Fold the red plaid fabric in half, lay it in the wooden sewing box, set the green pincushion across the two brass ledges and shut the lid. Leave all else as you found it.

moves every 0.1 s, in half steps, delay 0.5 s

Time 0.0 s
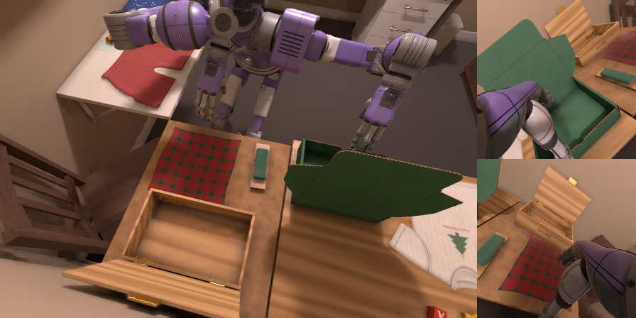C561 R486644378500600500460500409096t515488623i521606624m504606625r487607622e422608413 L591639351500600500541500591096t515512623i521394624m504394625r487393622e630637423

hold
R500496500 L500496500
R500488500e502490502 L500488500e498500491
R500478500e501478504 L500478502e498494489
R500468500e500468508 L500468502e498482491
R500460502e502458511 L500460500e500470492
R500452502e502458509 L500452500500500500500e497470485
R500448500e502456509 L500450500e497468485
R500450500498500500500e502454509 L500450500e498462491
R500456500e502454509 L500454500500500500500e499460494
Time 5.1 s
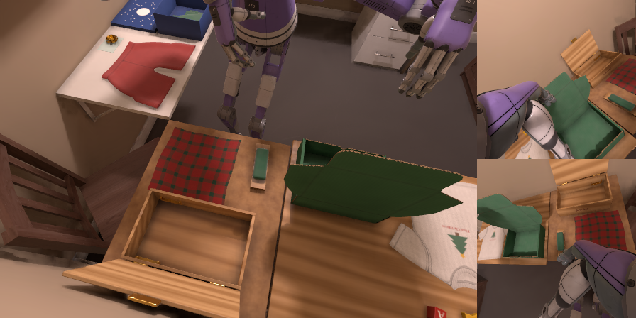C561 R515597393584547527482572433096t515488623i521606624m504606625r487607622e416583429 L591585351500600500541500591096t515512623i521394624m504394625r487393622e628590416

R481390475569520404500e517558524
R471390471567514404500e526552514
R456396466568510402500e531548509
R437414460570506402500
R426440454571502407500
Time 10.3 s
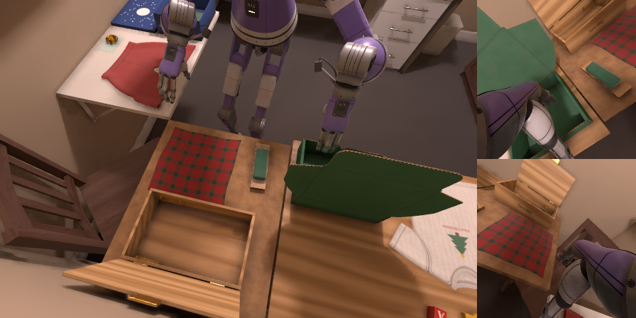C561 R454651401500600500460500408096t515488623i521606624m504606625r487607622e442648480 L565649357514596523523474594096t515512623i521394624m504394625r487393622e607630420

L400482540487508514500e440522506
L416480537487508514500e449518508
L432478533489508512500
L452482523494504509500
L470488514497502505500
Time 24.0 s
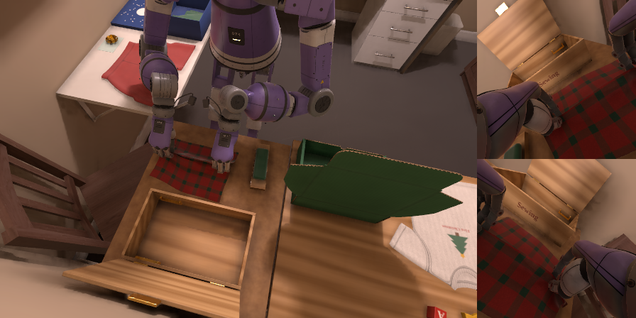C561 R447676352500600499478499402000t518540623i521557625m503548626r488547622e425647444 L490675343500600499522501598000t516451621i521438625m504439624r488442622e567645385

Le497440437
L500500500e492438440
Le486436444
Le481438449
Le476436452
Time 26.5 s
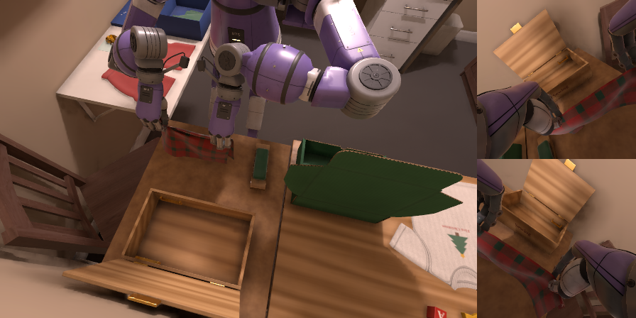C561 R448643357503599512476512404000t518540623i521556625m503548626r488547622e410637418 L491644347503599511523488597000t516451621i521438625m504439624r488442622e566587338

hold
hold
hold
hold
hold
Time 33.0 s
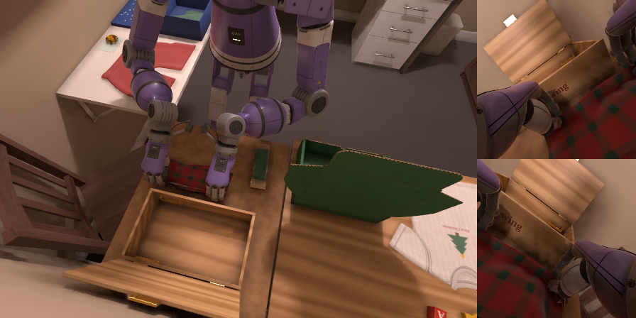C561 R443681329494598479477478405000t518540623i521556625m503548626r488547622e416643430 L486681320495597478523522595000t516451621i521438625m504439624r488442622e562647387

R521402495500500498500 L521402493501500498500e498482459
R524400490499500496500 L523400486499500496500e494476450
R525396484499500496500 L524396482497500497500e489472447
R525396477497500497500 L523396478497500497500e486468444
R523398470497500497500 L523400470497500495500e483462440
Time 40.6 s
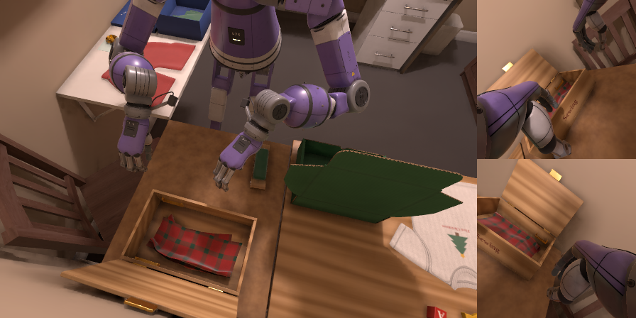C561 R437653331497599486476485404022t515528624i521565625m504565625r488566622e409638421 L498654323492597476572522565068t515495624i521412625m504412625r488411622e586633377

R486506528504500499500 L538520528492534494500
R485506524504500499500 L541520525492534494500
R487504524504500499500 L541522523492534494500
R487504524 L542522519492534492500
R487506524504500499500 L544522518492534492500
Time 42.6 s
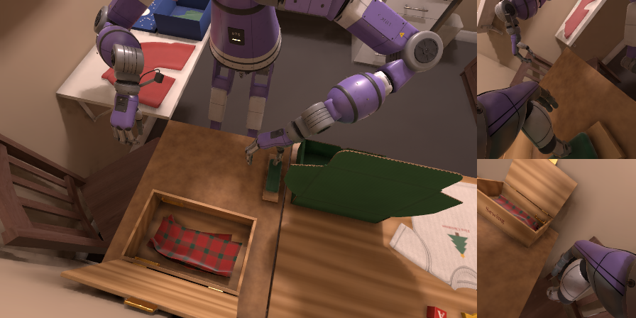C561 R426657355498600493476493403022t515528624i521565625m504565625r488566622e396627446 L525672343487594468598508483068t515495624i521412625m504412625r488411622e615600384

L508528492500502498500
L502530500
L500528500
L500518500
hold
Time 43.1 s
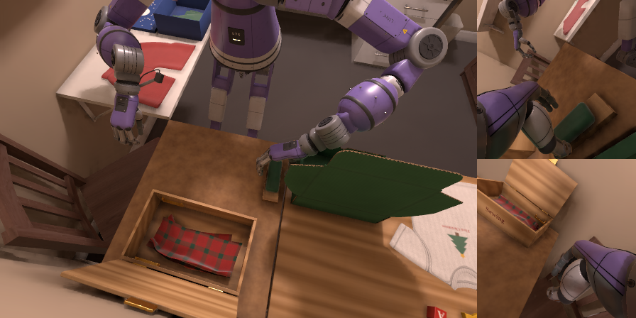C561 R426657355498600493476493403022t515528624i521565625m504565625r488566622e396627446 L534673334486594469598508481068t515495624i521412625m504412625r488411622e616598383

hold
Lt500495500i500503500m500503500r500502500
Lt500489500i500508500m500508500r500507500
Lt500486500i500512500m500512500r500511500
Lt500488500i500512500m500512500r500511500
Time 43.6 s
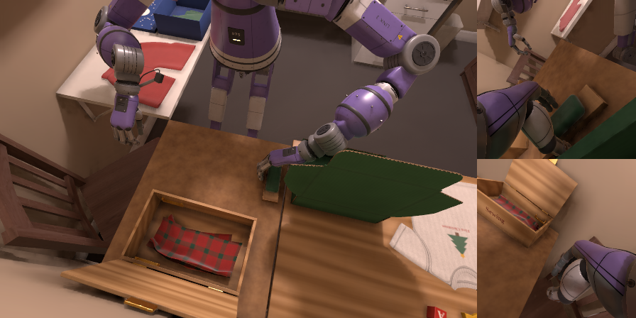C561 R426657355498600493476493403022t515528624i521565625m504565625r488566622e396627446 L534680334486594469598507480068t515495624i521412625m504412625r488411622e614602383

Lt500494500r500508500
Lt501495500i500503500m500501500r500506499
Lt501485497i500507499m500502499
Lt502474493i500512497m500505498r500504499
Lt502474493i500513497m500506498
Lt502473492i500517496m500510498
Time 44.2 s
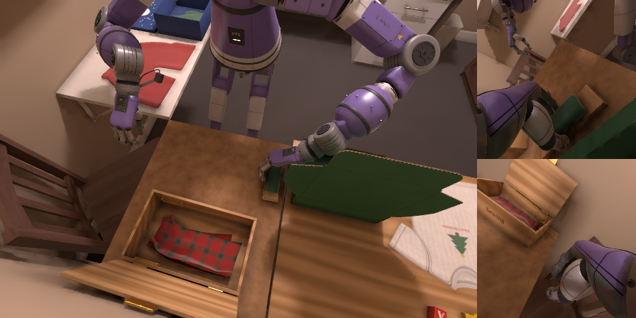C561 R426657355498600493476493403022t515528624i521565625m504565625r488566622e396627446 L534680334487594469598507480044t515482624i521423625m504423625r488421622e614602383

Lr500504499
Lt501473492
Li499517496
L500498500
L498480500
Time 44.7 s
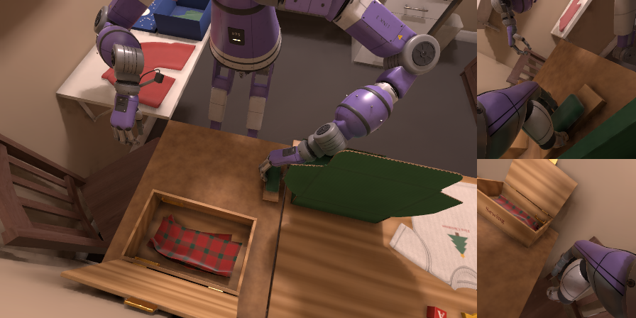C561 R426657355498600493476493403022t515528624i521565625m504565625r488566622e396627446 L534680334487594468598507480039t516479624i521425625m504425625r487425622e614602383

L493460504
L487442505
L479430505
L460428506
L440436508500502500500
L418452510
L405466507500502500500e456550453
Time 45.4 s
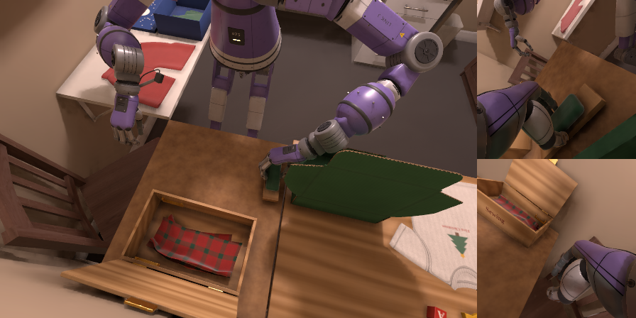C561 R426657355498600493476493403022t515528624i521565625m504565625r488566622e396627446 L534675334487594468598507480038t516479624i521426625m504425625r487426621e615599383

L399472506500504500500t500473492r501503500
L395474507
L396476503498504500500
L398478494498504500500
L398480479500504500500
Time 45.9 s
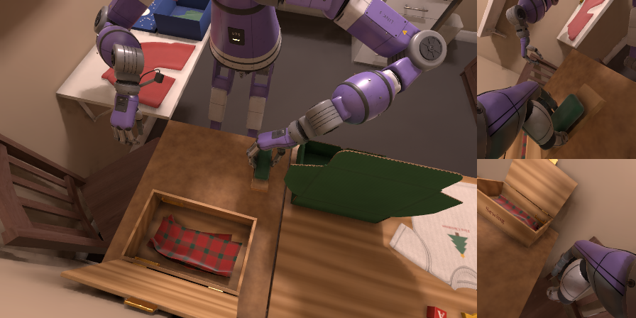C561 R426657355498600493476493403022t515528624i521565625m504565625r488566622e396627446 L521659336487594468598507479038t516479624i521426625m504425625r487426621e613600379

L403484466500504500500
L410488450
L415492436498502500500
L427496427498502500500
L435500419498502500500
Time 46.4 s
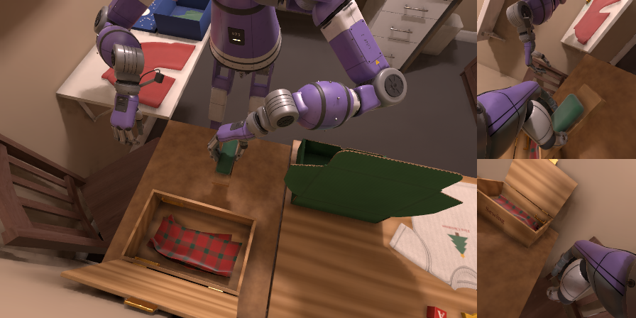C561 R426657355498600493476493403022t515528624i521565625m504565625r488566622e396628446 L493652337486594468597506476038t516479624i521426625m504425625r488426622e593615364

L437502412498502500500
L440502414500502500500
L443502417t499473492
L447506418498500500500
L462512429
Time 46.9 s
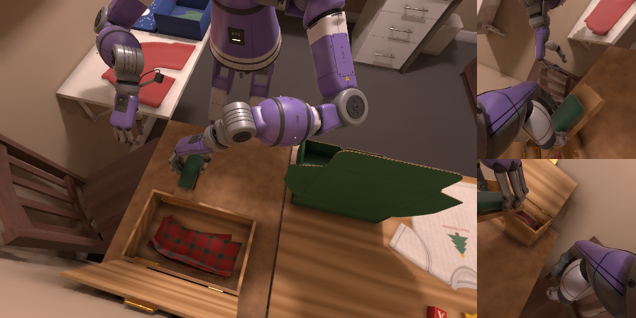C561 R426657355498600493476493403022t515528624i521565625m504565625r488566622e396628446 L469650322486594469596506473038t515479624i521426625m504425625r488426622e567618351

L475516438
L485518448498500500500
L490518457
L494512475
hold
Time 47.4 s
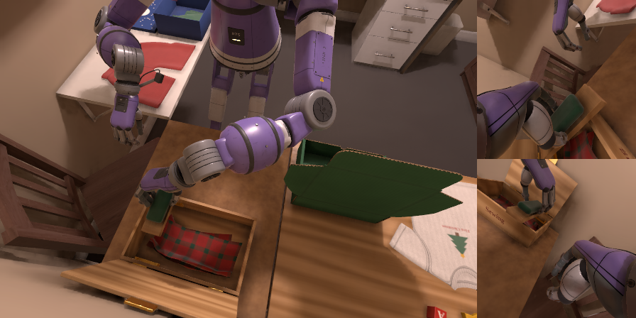C561 R426657355498600493476493403022t515528624i521565625m504565625r488566622e396628446 L453651300486594469596505472038t515479624i521426625m504425625r488425622e543612345

hold
hold
L504502499499500504500
L506504499500500508500
L508506498500500510500
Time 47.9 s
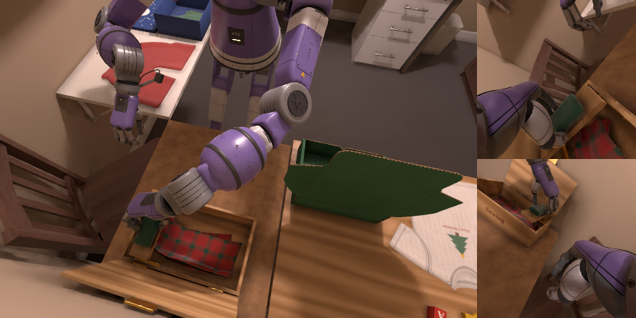C561 R426657355498600493476493403022t515528624i521565625m504565625r488566622e396628446 L448655288486594469596505471038t514479624i521426625m504425625r488425622e529607344

L508508498502498510500
L508510498502498510500
L506514499502500510500
L506516499503500512500
L504518499503500514500
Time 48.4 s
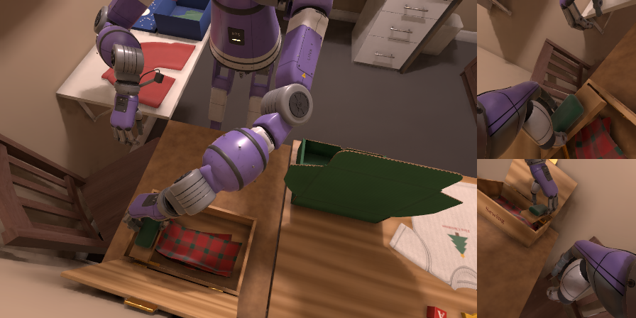C561 R426657355498600493476493403022t515528624i521565625m504565625r488566622e396627446 L448655288483593468596508471038t514479624i521426625m504425625r488425622e531608345

L504522499503500514500
L504524499503500512500
L504526499502500508500
L502524500501500504500
L504518499
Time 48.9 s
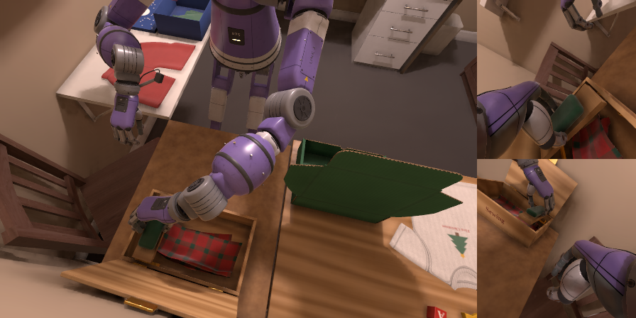C561 R426657355498600493476493403022t515528624i521565625m504565625r488566622e396627446 L450658287474592470595518472038t514479624i521426625m504425625r488425622e533612346

L508510498500500498500t501473492m501510496
L504506499498500492500
L502510500497500488500
L498512500497500486500
L498512500496500484500
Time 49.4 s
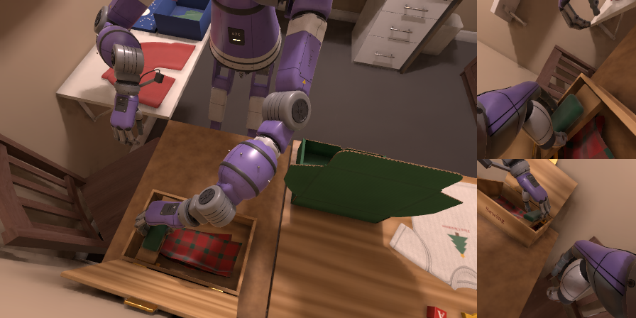C561 R426657355498600493476493403022t515528624i521565625m504565625r488566622e396627446 L451665287466590472592527473038t514479624i521426625m504425625r488425622e532615348

L498510499496500484500
L498510499496500484500
L498510500495500487500
L500508500495500489500
L500504500498500492500
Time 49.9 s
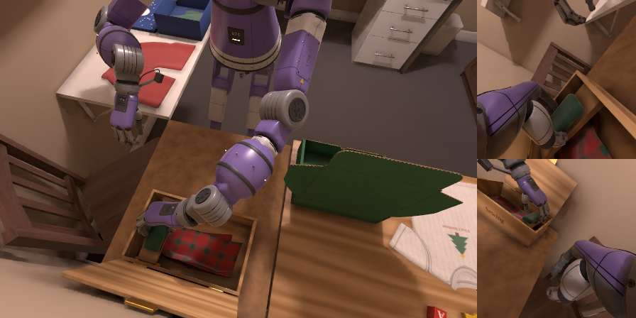C561 R426657355498600493476493403022t515528624i521565625m504565625r488566622e396627446 L450667287472591471594520472038t515479624i521426625m505425625r488425622e530615348

hold
hold
L505500497t500479495i500513498m500508498r500503500
L507500496t500493499i500504500m500503500r500501500
Lt500501500i500499500m500499500r500499500
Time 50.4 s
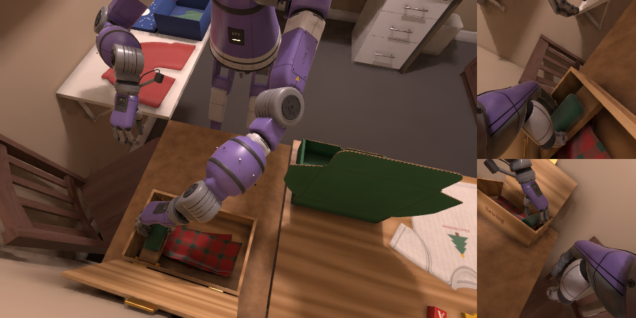C561 R426657355498600493476493403022t515528624i521565625m504565625r488566622e396628446 L450670287483593468596508472038t515479624i521426625m505425625r488425622e527612348

Lt500501500r500499500
Lt500502500i500499500m500499500r500498500
Lt500503500i500499500m500499500r500498500
L504498499t500503500i500498500m500498500r500497500
L504482499m500498499r500497500
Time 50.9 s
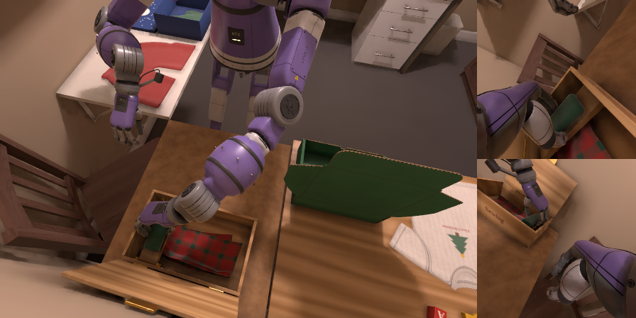C561 R426657355498600493476493403022t515528624i521565625m504565625r488566622e396627446 L450669287484593468596507472040t515479624i521425626m504424625r488425622e526612348

L502464500r500499500e524490488
L504446501500498500500t500501500i499500499r500501500e534486486
L511440502500494502500t500497500i500500499m500502500r500503500
L516440506503486505500t500496500m500508501r500508500
L521452509506476507500t500496500m500511500r500505500
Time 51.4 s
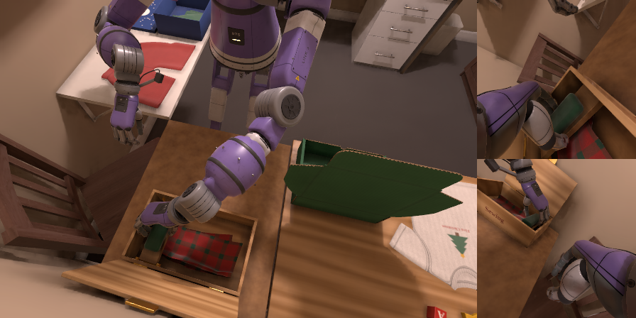C561 R426657355498600493476493403022t515528624i521565625m504565625r488566622e396627446 L451669287484593468596506472047t515483624i521421626m504420625r487421622e527612348

L523472511506470509500t500496500m500506500r500505500
L524492513508468508500t500497500i500500501m500505500r500505500
L522502515509466510500t500497500
L522502513508466508500t500497500
L522502513508466508500t500495499i500504500
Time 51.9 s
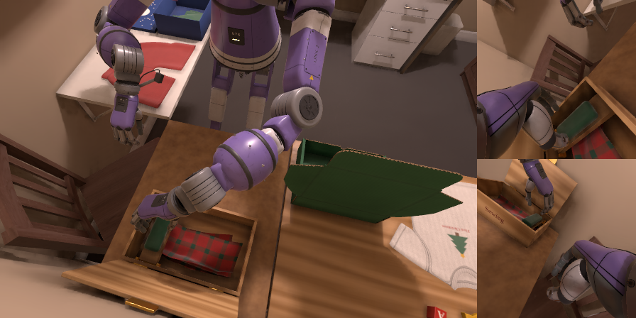C561 R426657355498600493476493403022t515528624i521565625m504565625r488566622e396627446 L453655288485593467597509479043t515480624i521420625m504425625r487425622e537610345

L521502511506466509500t500499500i500502500
L521502511506466509500t500499500i500507500
L522502513508466508500t500501501
L524502513508466508500i500506500e521522520
L524502513506466509500t500499500i500502500e517522520
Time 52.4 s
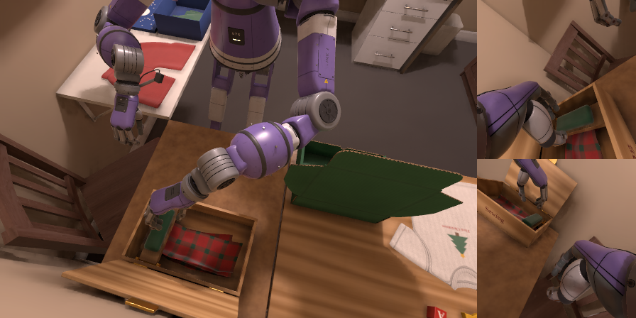C561 R426657355498600493476493403022t515528624i521565625m504565625r488566622e396627446 L460653291487594470598517511035t515476624i521420626m504432625r488431622e550616347

L522502513506466507500t501488497i500507498m500503499
L522502513506464507500t499500500i500503500m499500500
L522500513506464507500t500503500
L522502513506466507500
L521502511506466507500m500499500
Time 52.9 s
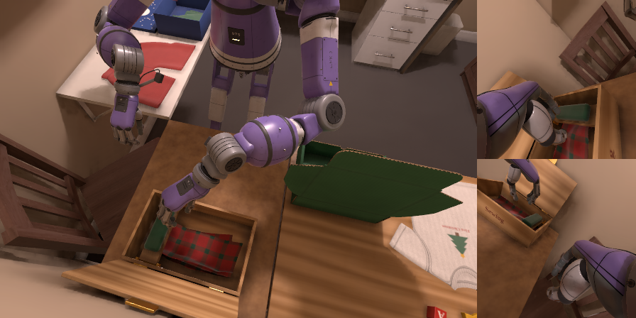C561 R426657355498600493476493403022t515528624i521565625m504565625r488566622e396627446 L466653295489595472588523542030t515475625i521428626m504432625r488431622e557622352

L523502511506464507500
L522502513505464505500
L522502513505466505500
L519508512503468505500
L517516510503472505500
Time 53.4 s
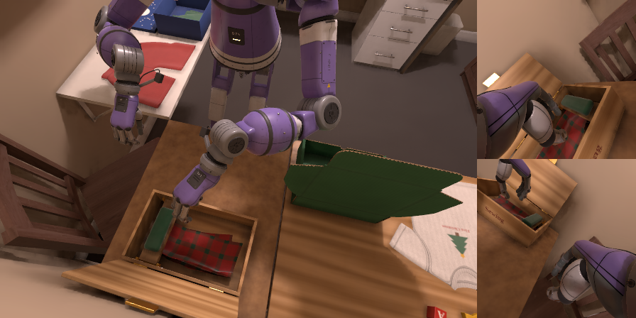C561 R426657355498600493476493403022t515528624i521565625m504565625r488566622e396627446 L472654298491596474568525569027t515475624i521432626m504432625r488431622e559629359

L514530507503478503500
L509542504502482501500e498514517
L507550504500486502500
L505548503500490502500
L506538507500492502500
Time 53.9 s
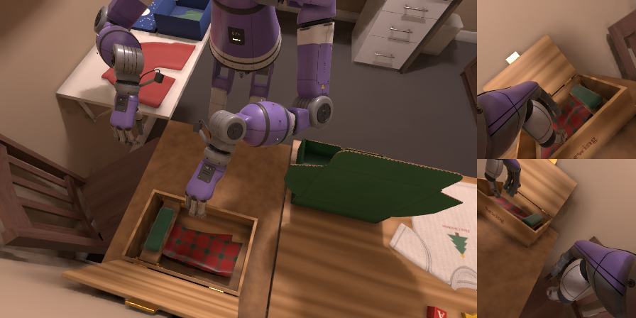C561 R426657355498600493476493403022t515528624i521565625m504565625r488566622e396627446 L478655301493597476541525588028t515475624i521432626m504432625r488431622e557636365

L505522511
L506510515
L506502517
L504500517
L504500517
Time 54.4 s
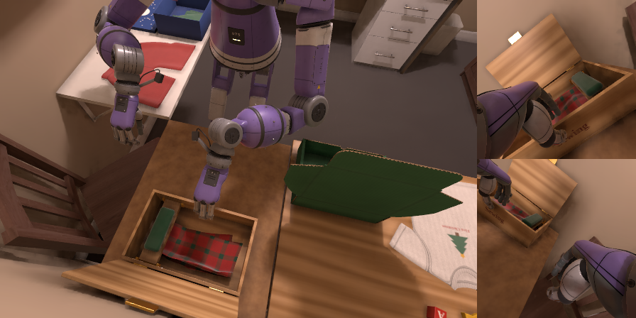C561 R426657355498600493476493403022t515528624i521565625m504565625r488566622e396627446 L480666303494597477528524593028t515475624i521432626m504432625r488431622e556640371

hold
hold
Li500503499m501503500r500503499
hold
hold
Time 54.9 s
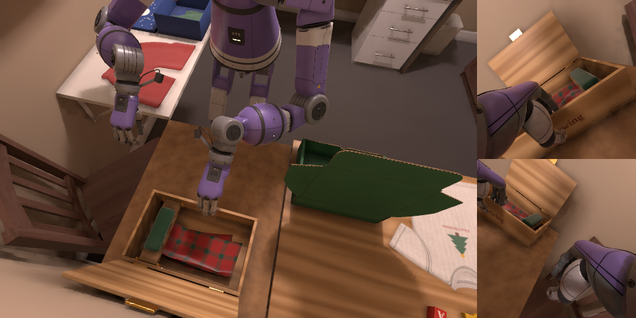C561 R426657354498600493476493403022t515528624i521565625m504565625r488566622e396627446 L482668306494597476527524593030t515475624i521430626m504430625r487429622e558642375

L502500510i500503499m500503499r500503499
L504500516i500503499
L503500514m500503499
L501500506
Li500503500
hold
L500498500m499502499
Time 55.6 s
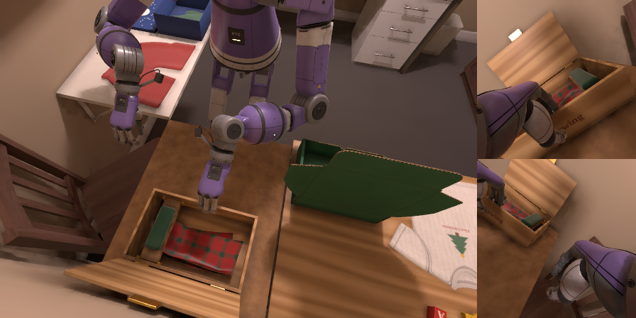C561 R426657354498600493476493403022t515528624i521565625m504565625r488566622e396627446 L482668308494597477527524593029t515475624i521431625m504431626r487430622e559643376

L498490490
L495476481r501501500
L495454479496500501500i499500500m500499500
L493436481492500502500t500499500i500502500m500502500r500502501
L492424477486498503500t500496501m501502501e491482471
L490418467483498504500t500496500
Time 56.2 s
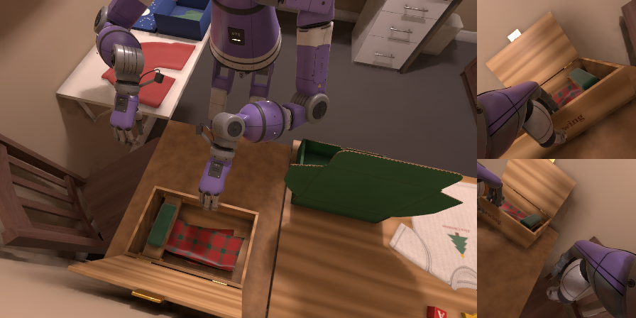C561 R426657355498600493476493403022t515528624i521565625m504565625r488566622e396627446 L482668309494597477527524593028t515475624i521432625m504432625r487432621e559643376

L485414456479498505500t500498500m501500500
L482414451477500508500t500490497i500506499m500503499
L483418448477500508500t500497500i500501500m500501500
L483420448475498506500t500492498i500503499m500503499
L482420443475498506500t500504502i500496501m500499501e479470464
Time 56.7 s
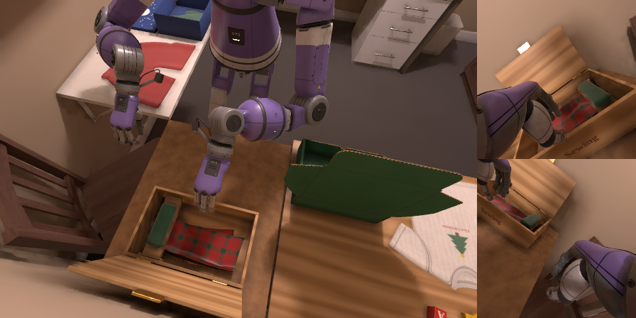C561 R426657355498600493476493403022t515528624i521565625m504565625r488566622e396627446 L481655304492595471526530592024t515474624i521435625m504435625r488434622e556640371

L480424437477498508500t500504501i500497501e480466462
L481430432481500507500
L480434427481500505500
L479440421483500504500
L478448419484500504500
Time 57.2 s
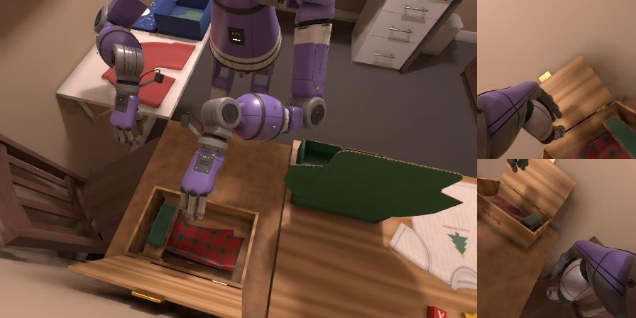C561 R426657355498600493476493403022t515528624i521565625m504565625r488566622e396627446 L476632290488587452523550584013t515466623i521439625m504437625r488435622e551634362

L481460422486500503500
L483476430491500504500
L486496444495500503500
L490508457496500501500
L494510477e494488493
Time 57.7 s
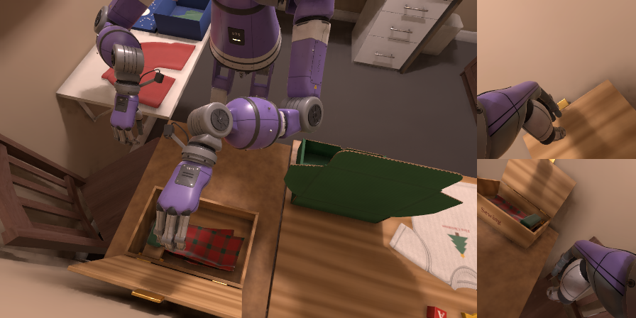C561 R426657355498600493476493403022t515528624i521565625m504565625r488566622e396627446 L471613271484576437519565574019t515470624i521436626m504436626r488435622e543624353

hold
hold
hold
L499512496
L498522492500502500500
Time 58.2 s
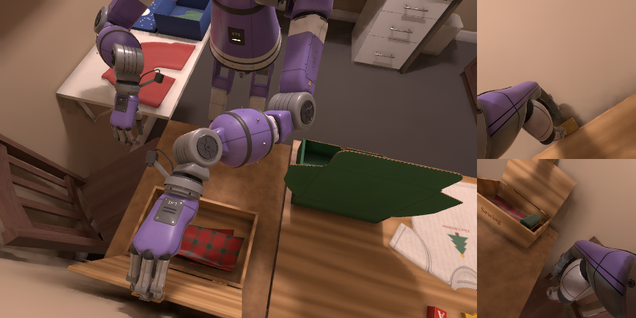C561 R426657355498600493476493403022t515528624i521565625m504565625r488566622e396627446 L466608253482571432518570569019t515470624i521436626m504436626r488435622e535616348

L497524495
L500520500
L503510514502500500500
L507504527
L509502539506500499500m500502499
